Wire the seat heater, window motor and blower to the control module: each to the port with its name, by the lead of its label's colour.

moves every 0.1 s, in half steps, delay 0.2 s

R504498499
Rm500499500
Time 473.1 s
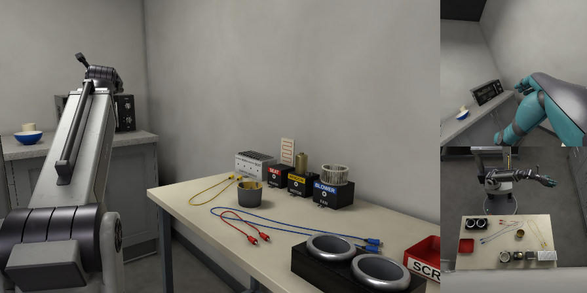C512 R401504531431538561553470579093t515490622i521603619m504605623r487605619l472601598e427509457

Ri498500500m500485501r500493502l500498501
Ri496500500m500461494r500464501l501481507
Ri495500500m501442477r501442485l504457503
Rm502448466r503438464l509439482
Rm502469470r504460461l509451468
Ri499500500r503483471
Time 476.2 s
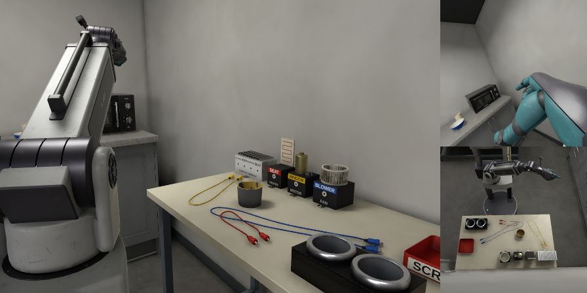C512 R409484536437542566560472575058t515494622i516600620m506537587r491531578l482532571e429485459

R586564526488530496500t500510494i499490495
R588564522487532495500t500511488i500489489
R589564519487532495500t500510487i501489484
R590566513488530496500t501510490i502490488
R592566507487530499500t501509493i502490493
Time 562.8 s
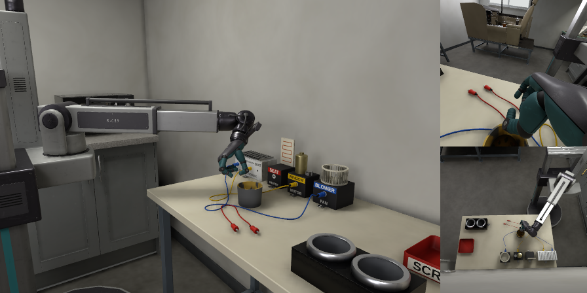C512 R518580512524587457411501455009t517528604i517568605m506536587r492531578l482532570e504537550

R523518417498520502500
R521530423498520502500
R516540443498516500500
R509542466500512500500
R505530484500508500500
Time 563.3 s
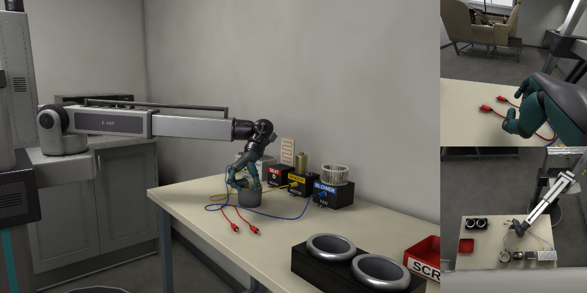C512 R523587490515587452404500471009t517528604i517568605m506536587r492531578l482532570e517543530

R502514494
R502506500
hold
hold
hold
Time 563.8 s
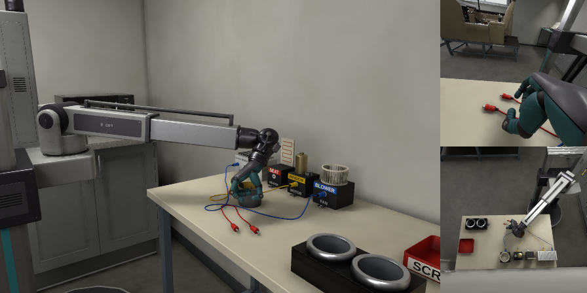C512 R524591488513587452403500475009t517528604i517568605m506536587r492531578l482532570e519547527

R505512482500492500500
R509528462500484502500
R512544448498474502500
R514552444498470500500
R510552454500478498500
R507546472500490500500
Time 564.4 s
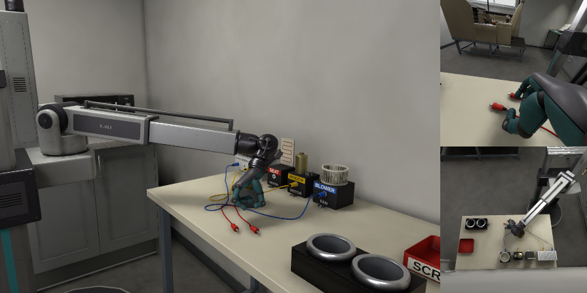C512 R526598479519587454408499461009t517528604i517568605m506536587r492531578l482532570e516555521

R504532488
R502518498
hold
R500500502
hold
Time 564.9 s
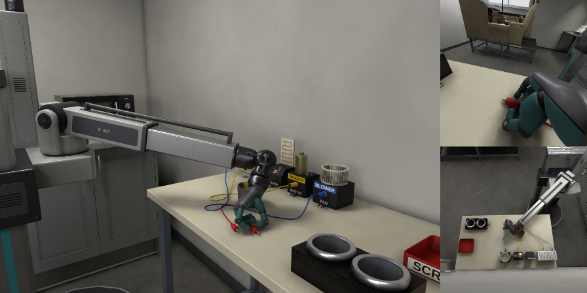C512 R527608474522587455411499455009t517528604i517568605m506536587r492531578l482532570e516561518

hold
R500502502500498498500
R500508502
R500510500500498500500
R500510500500498500500
Rt500503500i500497500
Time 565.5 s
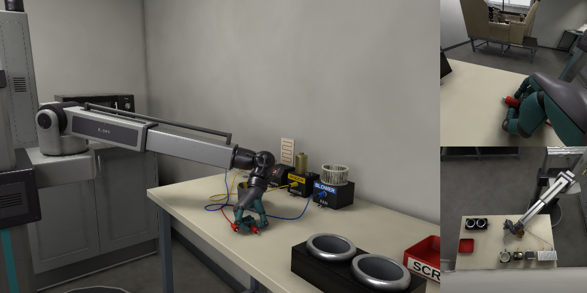C512 R527609474523586455411500454009t517528604i518568605m506536587r492531578l482532570e515562518

Rt500505500i500496500
R502504502
Ri500496500
Rt500502500i501496500
Rt500502500i501496500
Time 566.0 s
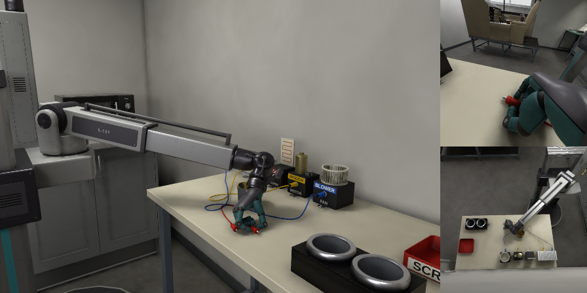C512 R527609474524586456411500454002t518532604i518563604m506536586r492531578l482532570e515562518

Rt500503500i501496499
Rt500499500i500499500
Rt500502498i500497498m500499498r500500498l501500499
Rt500505497i501494496m500498496r500499496l501499496
R500504502t500507497i501493496m500498496l502499496
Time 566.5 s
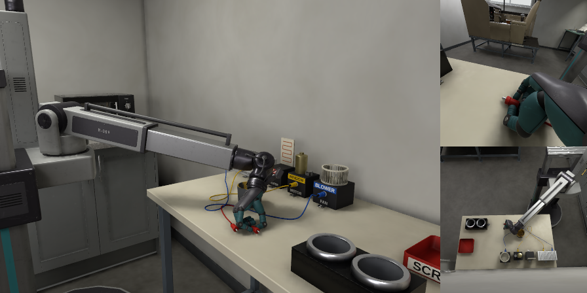C512 R527609474524586456411500454000t518533603i519560604m506536586r492531578l482532570e515562518

Rt500504499i501495498m500498496r500499496l502499496
Rm500498496r500499496l502500496
Rt499504499m500499496r500499496l501499496
Rt499504498i501494497m500499496r500499496l501499496
R500496500t499507496i501491495m500499496r500499496l500499496
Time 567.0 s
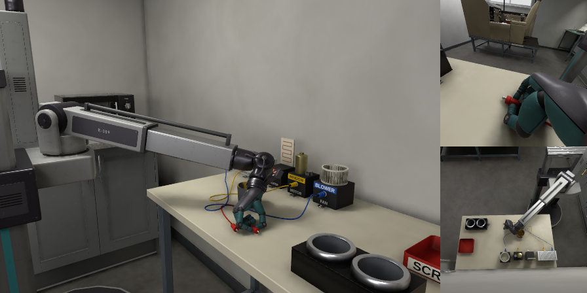C512 R527609474524586456411500454000t519535603i519559604m506533580r492529572l484531563e515562518

R500482500i502490495m500499496r500499496
R498462508500498500500t500506497i502491496m500499496r500499496
R489442524t500502498i501494497m500499496r500499496l501501498
R476438545504492498500t500502498i499495497m500500496
R461448569508484496500i500495497r500500497l500501499
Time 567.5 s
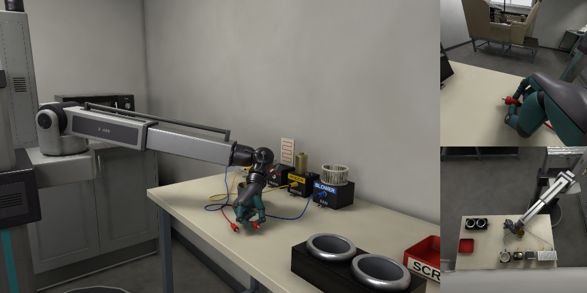C512 R526604475524587456412500453000t518536604i520559604m506532575r492528568l483530559e514559518

R453462586510478496500
R450474594510474498500i501494497r500501498
R452480594506468498500t500503498i501493496m500500499
R452486596502462500500t500504498i501492496r500501498
R456488598500458500500t501505497i502491495
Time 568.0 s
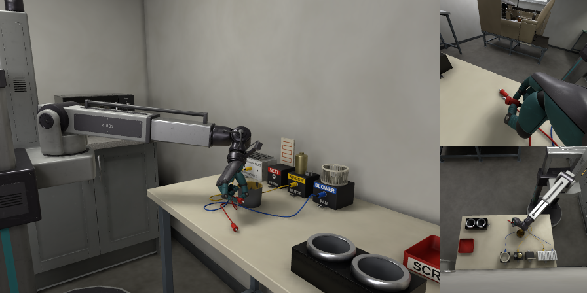C512 R516593495533589468422506438000t518536604i519560604m507532571r492528565l483531557e497546533

R464492601500456500500t501506496
R472494599500454500500t501508496i502490494r499500498
R482496595502454502500
R495498592502456502500
R505500586500456500500m500500499
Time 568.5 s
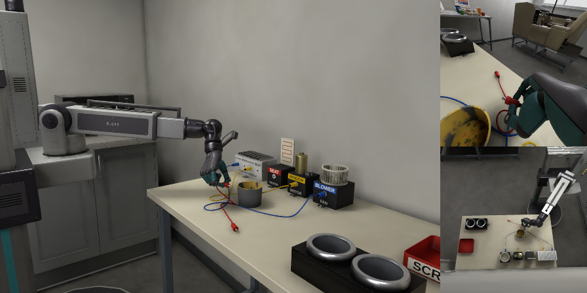C512 R506590525544589485457507410000t518535604i519559604m507532571r492529564l483531557e468542558

R513502581500454500500
R521504571502454500500
R530506559502454500500
R540506548500454498500
R547508540500454500500
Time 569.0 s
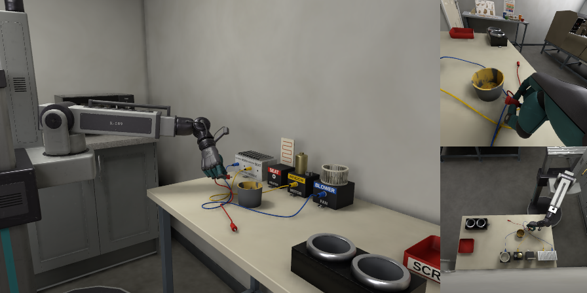C512 R509590546545589504497507400000t518535604i519559604m507532570r492529564l483531557e460543569

R551510532502456500500
R559510524504456500500
R567510518508456502500
R568510514508460504500
R560508508508466504500
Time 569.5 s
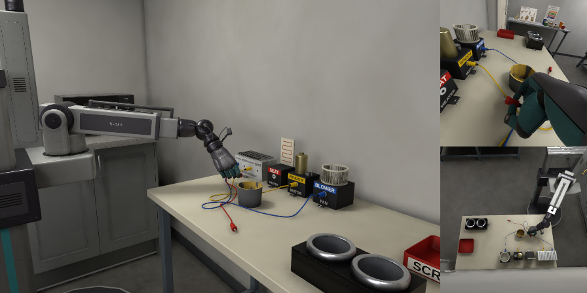C512 R523593555538589524537509408000t518535604i519559604m507532570r492529564l483531557e466544565

R544504504506476502500
R526502501504486500500
R512502500t500506496i502492496l501500500
Rt500503497i501495497
R502500500500500500500t500502498i501496498
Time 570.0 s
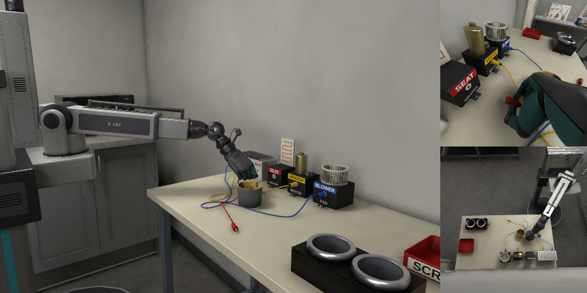C512 R532594557531589535554514417000t518535604i519559604m507532570r492529564l483531557e474545561

Rm500500501r500501499l501500501
Rl501500502
hold
R504502502t500503498i501494497m500500501
R516506511t500505496i501492495
R531512519
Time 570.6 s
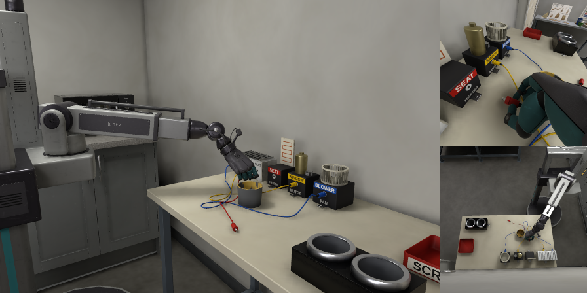C512 R532594557531589535554514417000t518535604i519560604m507532570r492529564l483531557e474545560

R547518528t500507496i501491495m500500499l501500500
R557522532502500498500
R551518530
R539512525t501508496i502490495
R525506517t501507496i502491495
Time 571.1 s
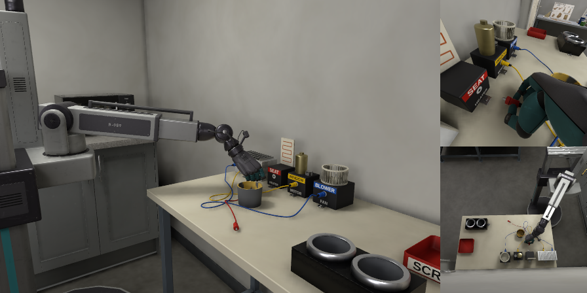C512 R543599563531588535554514417000t518536604i519559604m507532570r492529564l483531557e486549566

R514504509
hold
R502500502
hold
hold
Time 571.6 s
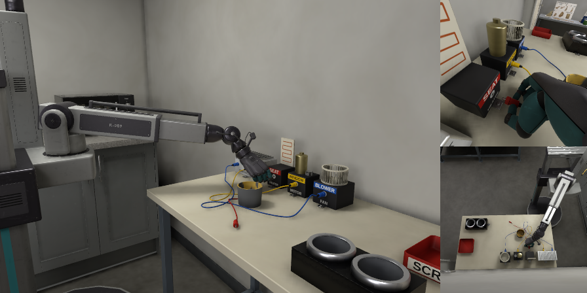C512 R548600566531588536554514417000t518536604i519559604m507532570r492529564l483531557e489550568

R500500500
hold
R500500500
R500500498
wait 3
R508500506500504500500
R514500509500508500500
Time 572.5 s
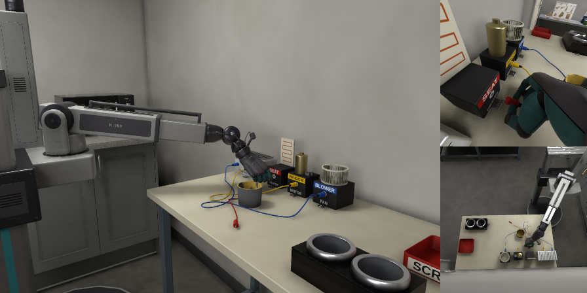C512 R548600566531588536554514417000t518536604i519559604m507532570r492529564l483531557e489550567

R518500511
R518500513
R516500513
R514500509
R510500506
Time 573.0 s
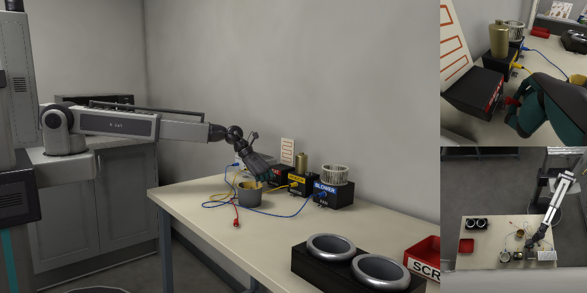C512 R551600568533588534551514415000t518536604i519559604m507532570r492529564l483531557e493550570

R508500506
R506500504
R506500504t501508495
Rt502510494i502489494
Rt502511493i502488493
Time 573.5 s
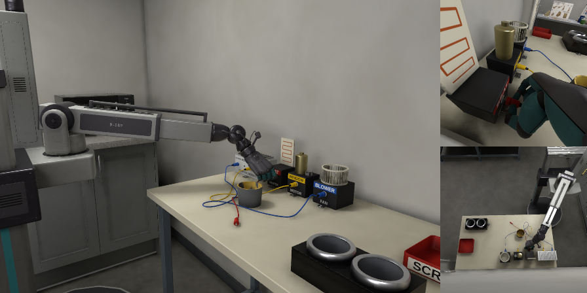C512 R553600569533588534551514415000t517536604i519559604m507532570r492529564l483531557e495550571

Rt503513492i502486491
Rt503515491i501485490
Rt503516489i501484489
R508502504500502500500i503485490
R512502506
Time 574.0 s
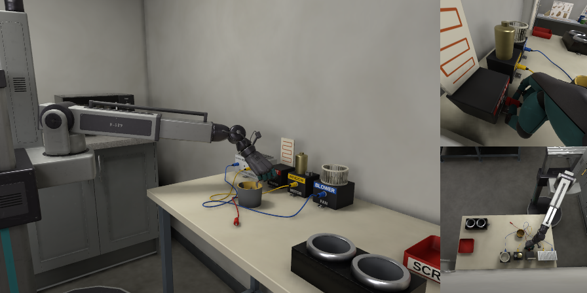C512 R553600569533588535551514415000t517536604i519558603m507532570r492529564l483531557e495550572

R516502511500502500500t504516489
R516504511498502500500
R518504513498504500500
R519504515
Rt505516490
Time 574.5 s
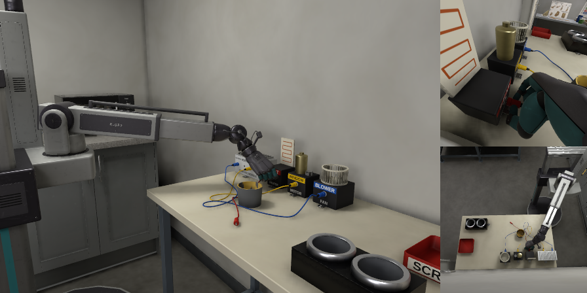C512 R554600570534588533549513414000t515536604i519558603m507532570r492529564l483531557e497550573

hold
hold
hold
R506504506500498500500
R500502502500494500500
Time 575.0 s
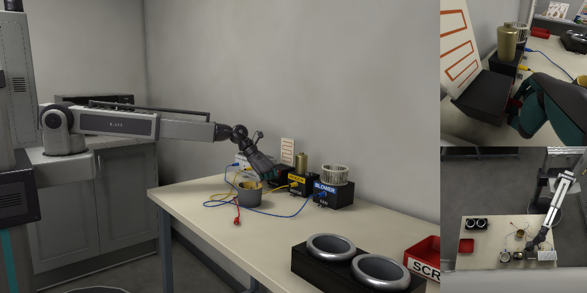C512 R555600570534588533548514414000t514536604i519558602m507532570r492529564l483531557e498550574

R498502500500492500500
R496500498
R496500498500496502500
Rt503514490i503487492
R498500500500500500500t502515489i503486491
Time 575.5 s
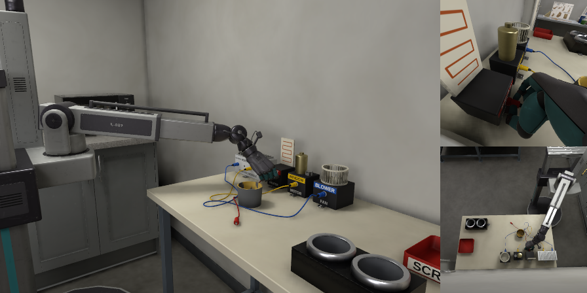C512 R555600570533588535552514416000t516536605i519558603m507532570r492529564l483531557e496550572

Rt502516488i503485490
hold
Rt502513492i502488493
Rt500504497i500496498r500500499l500501500
R500500500t500499500i499500500r500500499l499500500
Ri500501500r500500501l500499500
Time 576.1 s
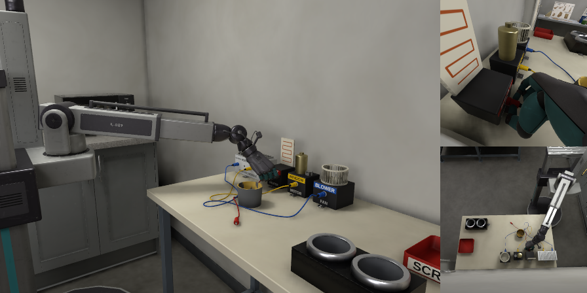C512 R555600570533588535552514416000t516536605i520558603m507532570r492529564l483531557e496550572

R500498500t500499500i500501500r500500501l501500500
Rt500499499r500500501l501500500
Rt500497499i499502500r500500499
Rt500493500i498506501m500501505r500500503l500500504
Rt501493499i498508501m500502509r500499505l500500508
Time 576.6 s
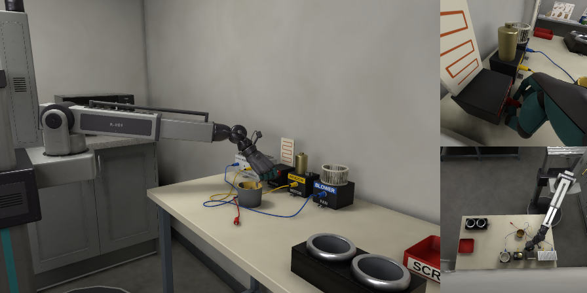C512 R555599570533588535552514416000t516534606i519560604m507532570r492529565l483531556e496550572

Rt501497499i499505501m500502511r499501510l500500506
R498494498m500502507l500501509
R492472494500502500500m500503505r499502505
R484448489500510502500m500501503r499502504l499502507
R480430487500530502500m500501503
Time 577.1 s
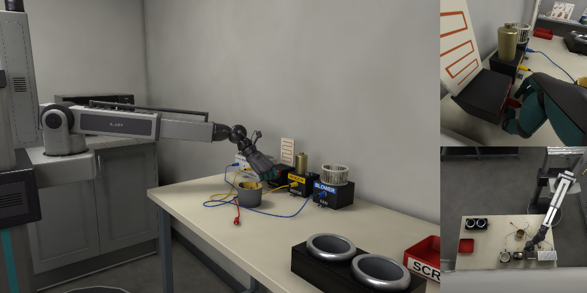C512 R554598570533588535552514416008t517528604i518568605m507534581r492530574l483531565e495547572

R479430479498548504500l500501502
R473444463498554504500m500501503l500501501
R470462447498556504500
R464480435500556504500
R464490433500556504500m499500501
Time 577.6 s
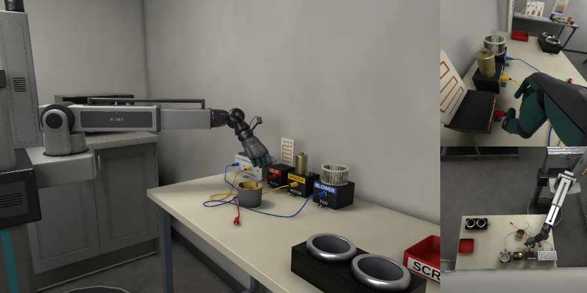C512 R549583564540589523525514404009t517528604i518568605m507536584r491532578l482532570e494535575

R463496431500558504500
R465500431500558504500
R465502429500556506500
R465502429500556506500
R465502429502556504500
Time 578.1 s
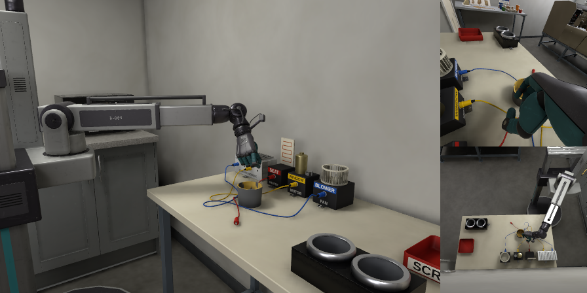C512 R538580543544590500469515406009t517528604i518567605m506536586r491532578l481533570e498532567

R465502431502558504500
R465502429502558504500
R467504429502556504500
R467508429502556504500
R467514431502556504500
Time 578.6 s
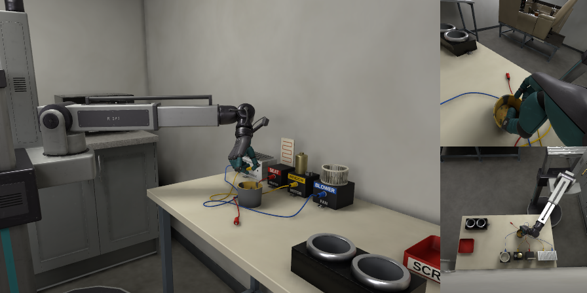C512 R528580523535591481426515434009t517528604i518567605m506536586r491532578l481533570e504531552

R468526435504556502500
R472536443504554502500
R481540459502544502500
R493538478502532502500
R496526490502520500500
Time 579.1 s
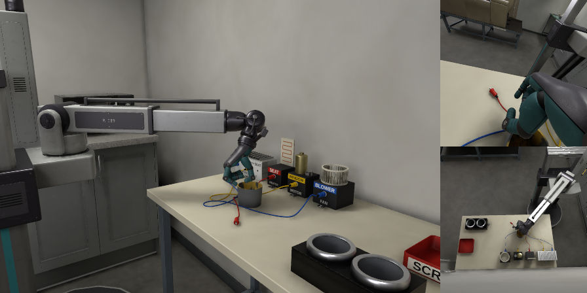C512 R519586507522593470404514475009t517528604i518567605m506536586r491532578l481533570e510535536

R500512498500510500500
R500504502500504500500
hold
hold
hold
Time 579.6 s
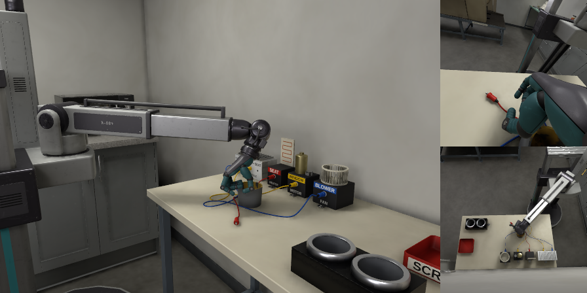C512 R518591503516593467401514492009t517528604i518567605m506536586r491532578l481533570e513540530

hold
hold
R502498502
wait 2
R499514484500502504500
R495530464500506508500
R494544448502512512500
R492552442502512512500
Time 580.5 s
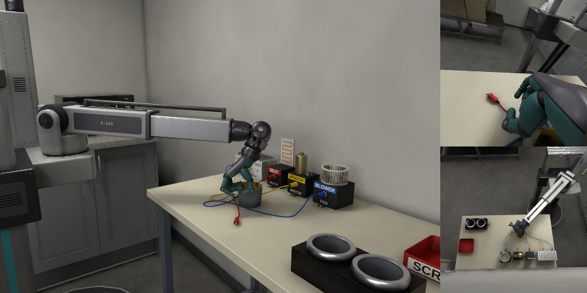C512 R517593501514593467401512494009t517528604i518567605m506536586r491532578l481533570e513541528

R494554454500508508500
R497548474500504504500
R498532488
R500518498
hold
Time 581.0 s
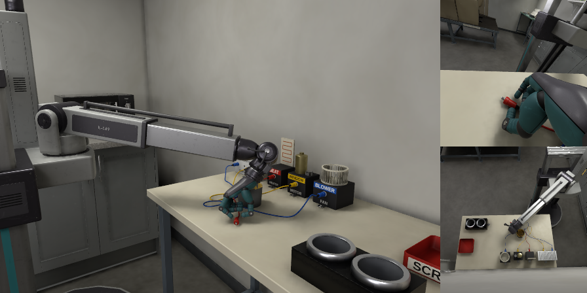C512 R516607489504594467400505501009t517528604i518567605m506536586r491532578l481533570e517555515

hold
hold
R500502502
R502508502
R502510502
R502508504
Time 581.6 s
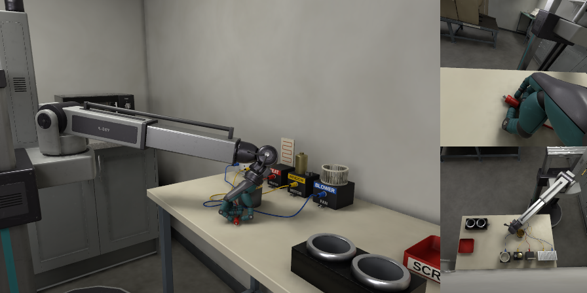C512 R516609489505594467400505501009t517528604i518567605m506536586r491532578l481533570e517557515

R502508504t500503500i500498501
R502506502t500505500i500497501
R502504502i500497501
Rt500503500i500497501
Rt500502500i500497501
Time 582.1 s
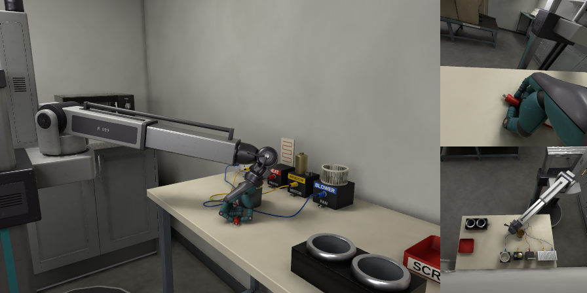C512 R515609489504594467400505501003t517532604i518564604m506536586r491532578l481533570e517557515

Rt500502500i500496500
Rt500502500i500496500
Rt500500499i500499500
Rt500503498i500497499m500499498r501499497l501499499
Rt501506496i501495497m501498496r501499496l502499496
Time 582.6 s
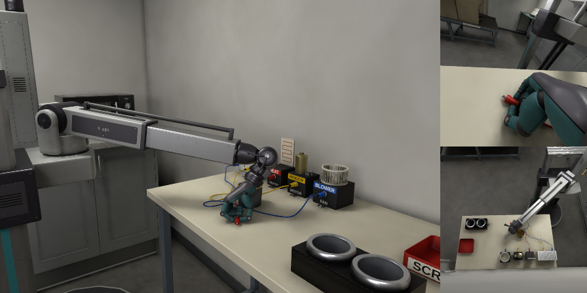C512 R516609489504594467400505501000t518534604i519560604m506536586r491532578l481533570e517557515

Rt501507496i501494497m501498496
Rt501508497i502492497m501498496r500499496l502499496
Rm500498496r500499496l501499496
Rm500499496r500499496
Rm500499496r500499496l501499496
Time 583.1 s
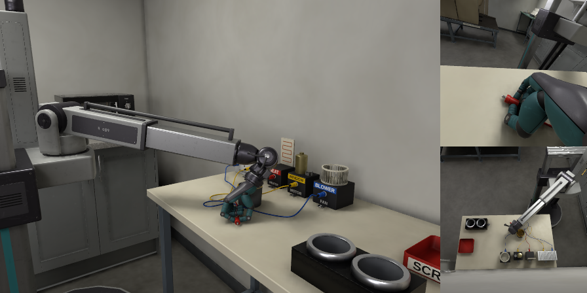C512 R516609490505594467400505501000t518535603i520559603m507533581r492530573l483531564e517557515

R502494500t501511493i501489493m500499496r500499496l501500497
R502482500t502515491i502485490m500499496r500499496l501500497
R498464506500498500500t502513492i502486491m500499496r500499496l500500498
R491446518500496500500t501508496i502491495m500499496r500499496l500500498
R485444533502486498500t501506497i502493496r500500496
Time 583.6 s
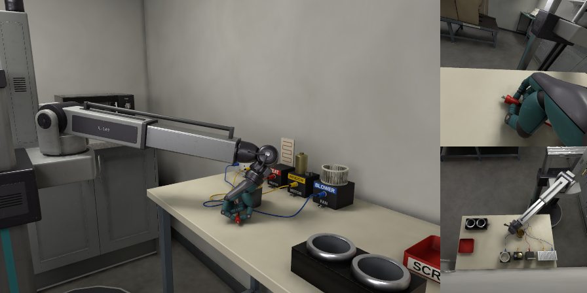C512 R516605490505594467400505501000t518536603i519559604m507532575r492529568l484530559e517554516

R476454545504470496500i501493496m500500497l500501499
R470466559504458494500m500501498r500500497l500501499
R467474573504454494500
R467480575504454494500i502491495m500501499
R471486569504456496500t501508495i502490494r499501498
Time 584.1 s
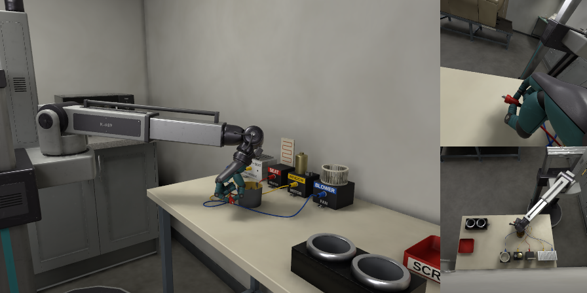C512 R509594503517595474404510473000t518536604i519560604m507532571r492528564l483531556e502543532

R476492567504456496500t501510494i503488492
R475494571504454496500t501512493i503487491
R477496571502454494500t501513493i503486491r500500499
R481498573502454494500t502515492i504485490
R485498572504454496500
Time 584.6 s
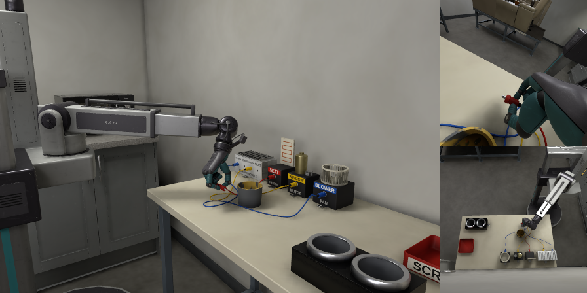C512 R503592522530595487424515436000t518536603i519559603m507532570r492529564l483531556e482539551

R491500568506456496500t502515491
R498502566508456496500t502513492i503487491
R502504564510454496500t501508496i502491495m500500499
R504504562508454498500t501506497i502492496
R508504562508456498500t501507496i502491495
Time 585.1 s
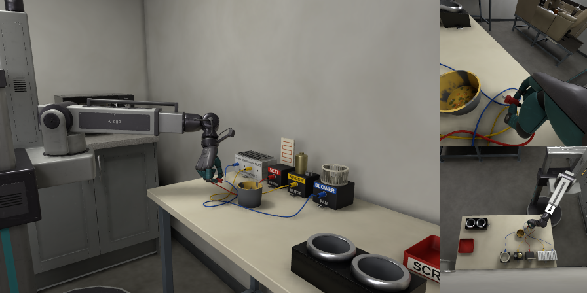C512 R501592541535594506458521412000t518536604i519559603m507532570r492529564l483531556e467538563

R514504559508456496500t501509495i502489493
R516506557510454496500t501507496i501491494
R520508555510454498500t501509495i501489493
R524510553510454500500t501511494i500488492
R530510549510456502500t502512493i502486491
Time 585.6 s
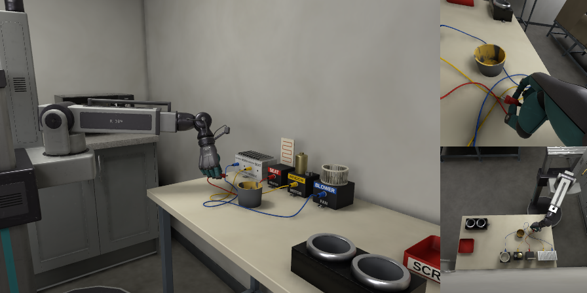C512 R503593556530592525494528404000t518536604i520559604m507532569r492529564l483531556e462538568

R536512545510456504500t502514492i500485490m500500501
R538512541510456504500t503515491i498485489
R539512537510456504500t503515491
R543512538508460504500i503485490
R550514542508466502500
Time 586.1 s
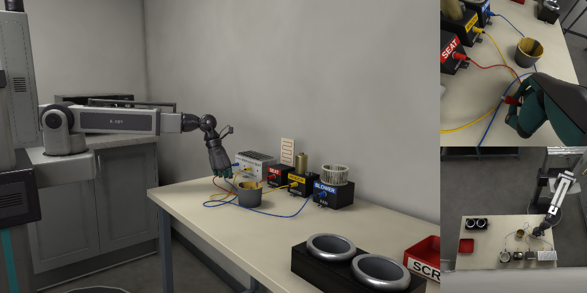C512 R512596570511589543535537414000t517536604i519559603m507532570r492529564l483531556e468540569

R554514544506478502500
R555512540
R545508532t502513492i503487491
R527504519t502508495i502491494m500500499
R514502509t501506497i501493496
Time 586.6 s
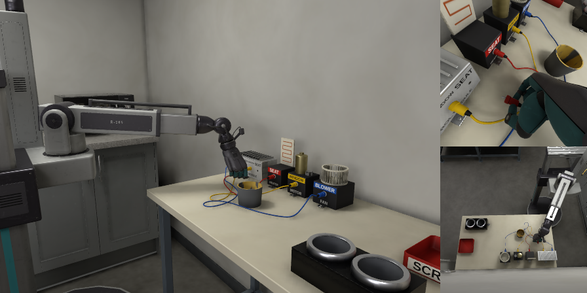C512 R525599581501588548548541423000t518536604i519559604m507532570r492529564l483531556e483542574

R504502502500500498500
hold
hold
R502500500
hold
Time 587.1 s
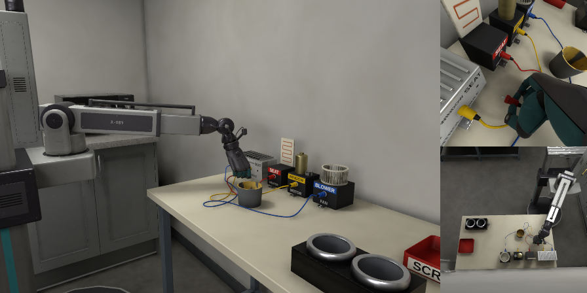C512 R526600582502588548549541423000t518535604i519559604m507532569r492529564l483531556e484543574

hold
R502500498
hold
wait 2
R510500512500502502500
R521500525498504502500
